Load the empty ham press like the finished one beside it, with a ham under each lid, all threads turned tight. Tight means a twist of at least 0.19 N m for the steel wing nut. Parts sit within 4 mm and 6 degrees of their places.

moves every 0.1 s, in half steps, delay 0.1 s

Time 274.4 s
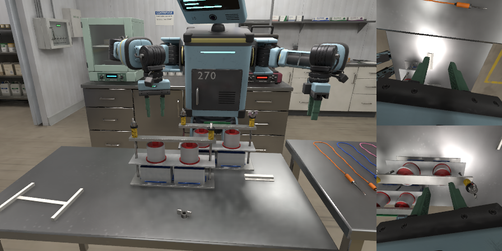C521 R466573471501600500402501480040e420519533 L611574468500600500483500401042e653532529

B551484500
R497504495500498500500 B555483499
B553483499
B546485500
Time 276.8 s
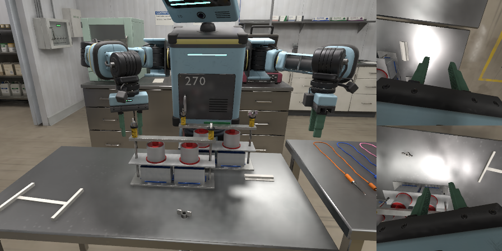C521 R455579432501600500405501468040e409523493 L596574430500600500483501401042e638532492

R560586485500458500500
R560586485500456500500e551538470
R560586485498456500500e556538474
R558586485498456500500e558544475
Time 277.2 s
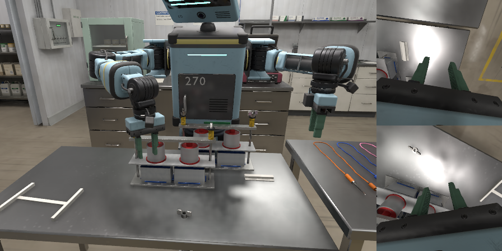C521 R466596429501600500418501443040e417530488 L596574430500600500483501401042e638532492

R558586485500456500500e561548479
R558590485500456500500e568552481
R560584483498458500500
R558580485498458498500
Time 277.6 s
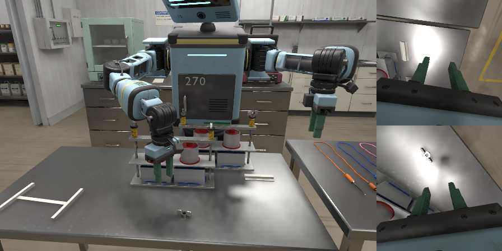C521 R479615426500600501442501419040e432540483 L596575430500600501483501401042e638532492

R553578488500462500500
R545564488500468500500
R535546490498476500500
R523534495498482500500
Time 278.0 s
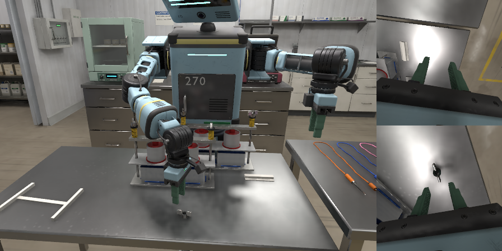C521 R490631423500600501467501406040e448551482 L596574430500600500483501401042e638532492

R512518497
R503506497
R500500498500500500500
L500500500
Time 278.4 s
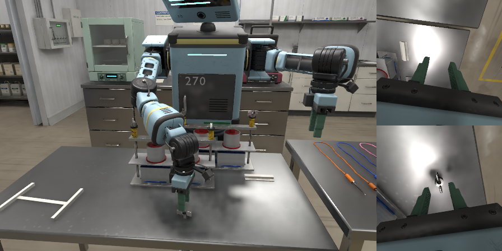C521 R493636422500600500474500403040e454554483 L596574430500600500483500401042e638532492

hold
R498502500
R498510500
R500518502
R502528502
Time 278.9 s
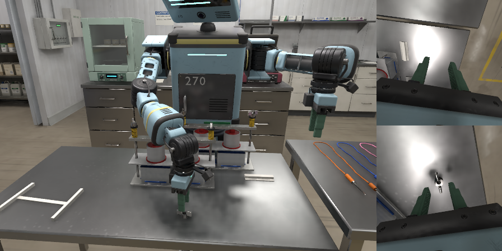C521 R493637422500600500475500403040e454555483 L596574430500600500483500401042e638532492

R500532500
R500532500
R500528500
R500520500
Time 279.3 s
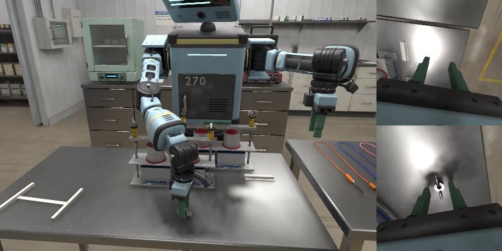C521 R493644422500600500475500403040e460560485 L596574430500600500483501401042e638532492

R500514500
R502508498
hold
R498500500
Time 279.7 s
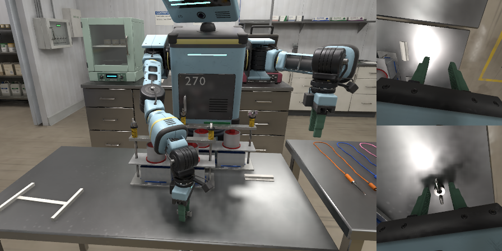C521 R494647422500600500475500403040e462561485 L596574430500600500483500401042e638532492

R498500500500500500460
hold
hold
hold
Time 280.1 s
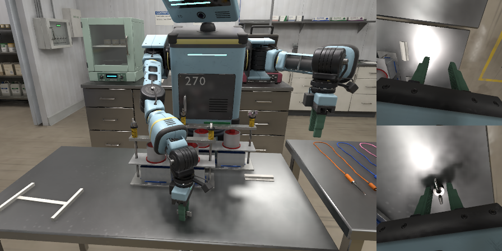C521 R493647422500600500475500403024e462561485 L596574430500600500483500401042e638532492

hold
hold
R500474500
R500446502e455460483
R501418504
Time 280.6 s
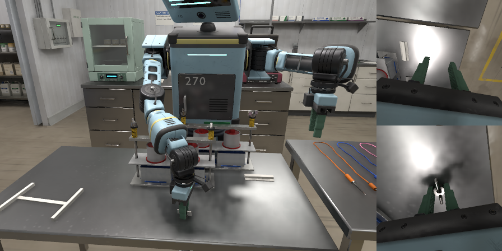C521 R493643422500600500474500403021e457557484 L596574430500600501483501401042e638532492

R505404513
R511396522502498500500
R515398532e451436492
R520402543502498500500e458436495
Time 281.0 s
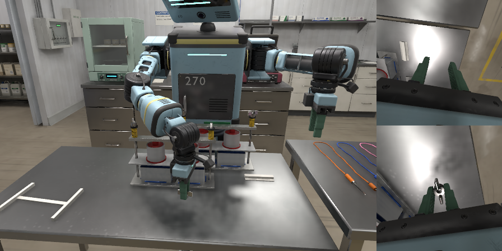C521 R495625425500600500475500403021e447547481 L596574430500600500483500401042e638532492

R524408554502498500500e463442498
R530412561500496500500e471448500
R533416566e478452503
R533416568502496500500e486452503
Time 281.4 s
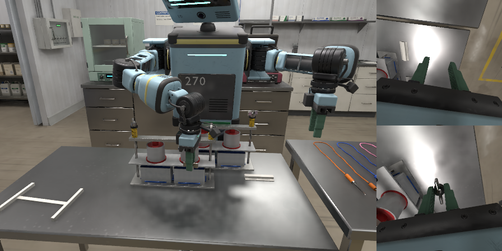C521 R500605436500600500477500403021e439535481 L596574430500600501483501401042e638532492

R536420572502496500500e492454502
R537426576502496500500e498458500
R539430577502496500500e504460501
R539438577500496500500e511462502
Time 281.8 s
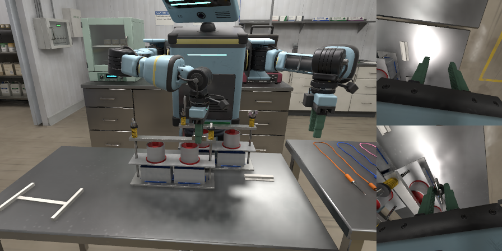C521 R508585453500600500480500402021e437522481 L596574430500600501483501401042e638532492

R537450578500496500500e516468500
R531472567
R526490552502498500500
R521504538
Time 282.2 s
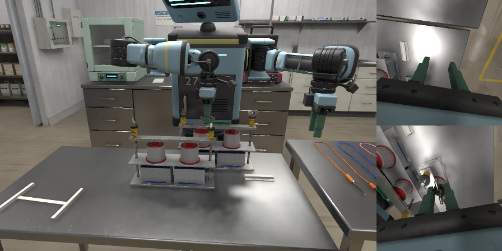C521 R515577468500600500482500402021e439518481 L596574430500600501483501401042e638532492

R515508530
R508506517
hold
hold
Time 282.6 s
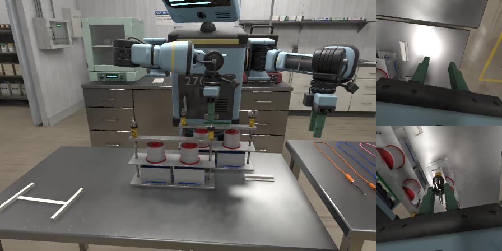C521 R519578474500600500483500401021e442518481 L596574430500600500483500401042e638532492

R500500500
hold
R500504500
R500510500
R500512502
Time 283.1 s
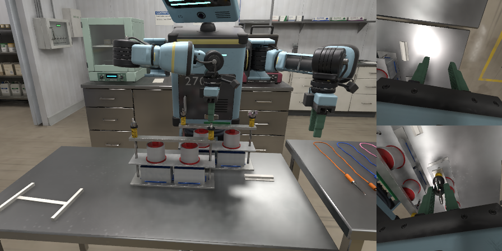C521 R519579474500600500483500401021e442519481 L596574430500600500483500401042e638532492

R500510502
R500510500
R500512500
R502512500
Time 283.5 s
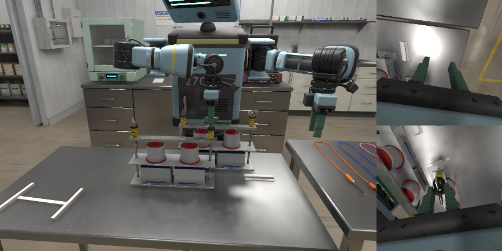C521 R519581474500600500483500401021e442520481 L596574430500600500483500401042e638532492

R500496500
hold
hold
hold
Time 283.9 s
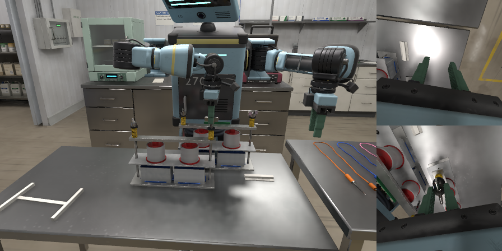C521 R519581474500600500483500401021e442520481 L596574430500600500483500401042e638532492

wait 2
R502500500500500502500
R504500501501500504500
R502500502
R498500502
